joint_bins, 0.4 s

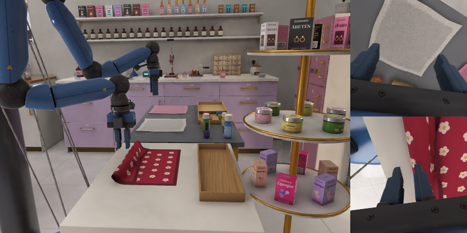R joints -17 -14 110 0 -96 123, 335 -136 70, 0 0 -100, 96 -27 0, 22. L joints 11 16 99 0 -115 -11, 509 301 197, 0 0 -100, 0 100 0, 94. Torso joints 795. Base. Camera 348 -1055 407, 19 95 -25, 98 -20 -2

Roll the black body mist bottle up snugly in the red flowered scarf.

125 124 131 128 129 131 60 128 127 129 128 127 128 255 128 128 128 128
